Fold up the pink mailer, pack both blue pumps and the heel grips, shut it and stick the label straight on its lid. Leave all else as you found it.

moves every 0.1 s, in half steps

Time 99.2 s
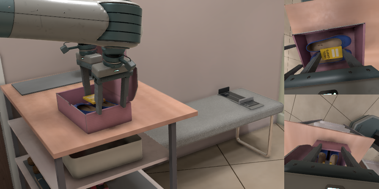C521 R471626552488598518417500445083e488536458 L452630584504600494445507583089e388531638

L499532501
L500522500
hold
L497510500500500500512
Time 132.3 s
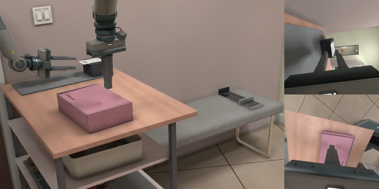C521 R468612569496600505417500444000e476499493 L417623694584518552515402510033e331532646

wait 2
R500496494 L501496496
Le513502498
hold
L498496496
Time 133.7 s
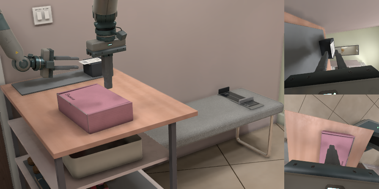C521 R468612568496600505417500444000e476498492 L421623696583518552515402510025e334532645

L538500521
L532500518
L526500513
L516498509
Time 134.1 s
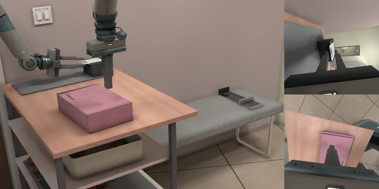C521 R468612568496600505417500444000e476498492 L426624700583518552516402510025e339534644

hold
hold
hold
L500498497500500500475
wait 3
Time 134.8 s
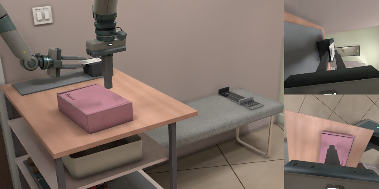C521 R468612568496600505417500444000e476498492 L427624700583519552516402510025e340535644

hold
hold
hold
L497500497499500501500
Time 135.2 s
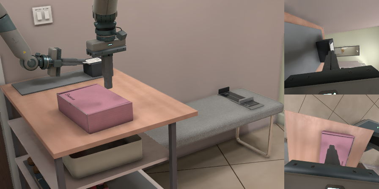C521 R468612568496600506417500444000e476498492 L427624700583518553515402509000e340535644

hold
hold
hold
L496490496
R500498497 L493476493
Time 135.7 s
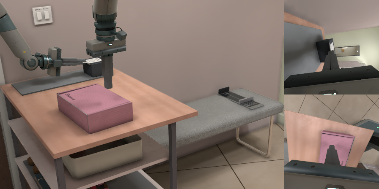C521 R468612568496600505417500444000e476498492 L427624700583518552516402510000e339534644

L484454488e475458521
L475434480e460440526
L473422456
L477424430
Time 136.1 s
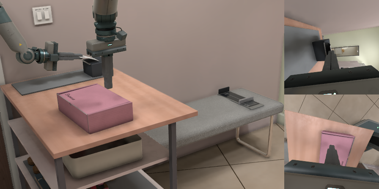C521 R468612568496600505417500444000e476498492 L424615697583519553516402510000e333525648

L493446401
L511472382e492490503
L524490370e515510498
L530498367500500500500e529520495
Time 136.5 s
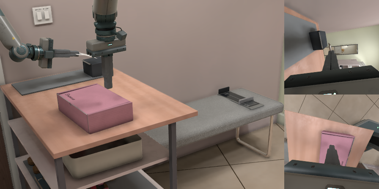C521 R468612568496600505417500444000e476498492 L424609679583519553516402510000e328521650

L530498367
L528500366
L527498367e542542484
L528500366500500500500e549544482
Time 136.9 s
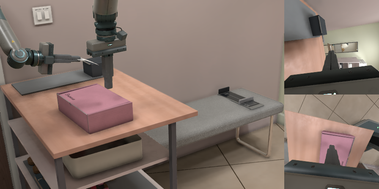C521 R468612568496600505417500444000e476498492 L429609657582520553517402511000e333526648

L528498369e556548478
L528500366e560552473
L528500366e560558468
L528500366500498500500e564560463
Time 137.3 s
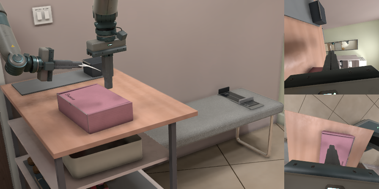C521 R468612568496600505417500444000e476498492 L434609635582520553517402511000e342534644

L527500367e566564458
L527498367e569564452
L527500367e570566445
L527500367e568566438
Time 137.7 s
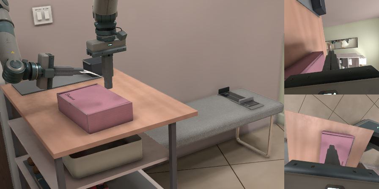C521 R468612568496600505417500444000e476498492 L439610612582520554517402511000e353545636

L528500369e569566431
L528500369e553572424
L529498374e539574422
L524500386e519574423
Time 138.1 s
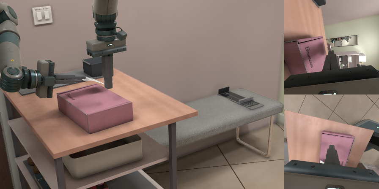C521 R468612568496600505417500444000e476498493 L444610590582520554517402511000e363557624

L517498410500500500500e502564436
L510498439e490550452
L506498467e488530472
L502498486
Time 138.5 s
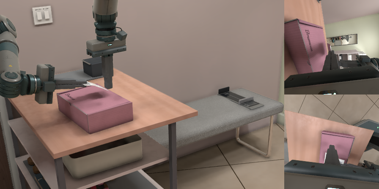C521 R468612568496600505417500444000e476498493 L447610578581521555517402511000e362567615

hold
hold
hold
R495500506 L500508497500498500500
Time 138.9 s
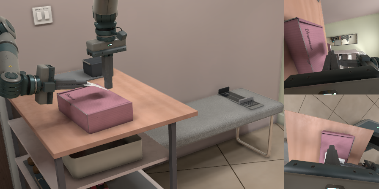C521 R468612568496600505417500444000e476498493 L447610578581520554517402511000e362567614

R488500516 L498520496
R476504538 L497532494
R467508557e463524553 L494538495500498500500
R456520574501502501500e448534569 L493538493
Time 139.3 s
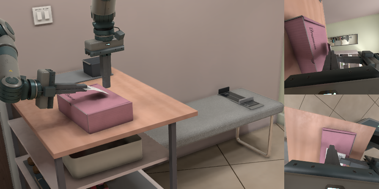C521 R465613574496600505417500444000e473501497 L447615577581520555517402511000e361569612

R455532578e439552572 L490536493
R463548561e445574550 L491530492
R476558535501500499500e457580529 L493524493
R489552512
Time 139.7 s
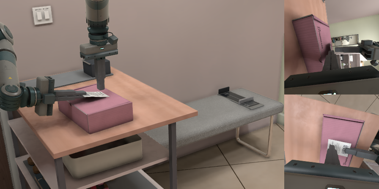C521 R459620585495600505417499444000e464511507 L445620577581520556517402512000e361571609

R496540502 L498506496
R499526499
R499518499
R499514499
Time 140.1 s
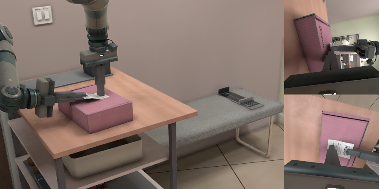C521 R459625585496600506417500444000e462516507 L445621576581520556517402511000e361572609

hold
hold
hold
L497496497500500500510
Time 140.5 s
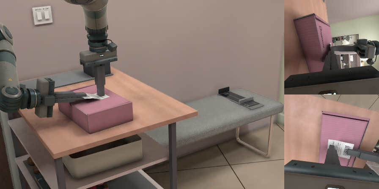C521 R459625585497600505417500444000e461516508 L445621576581520556517402511000e361572609

L497494497500500500509
hold
L497494497500500500503
L490494493
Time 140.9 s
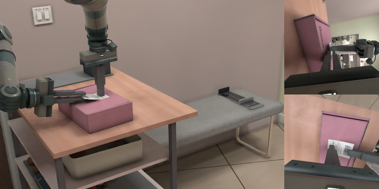C521 R459625585497600505417500444000e461516508 L445621576581521556517402512011e361572609

R499510499 L478492483500500500510
R499500499 L458486469e468520487
R494486495501500501515 L440476456500500500513e440532480
R477472484 L430462452e418538474
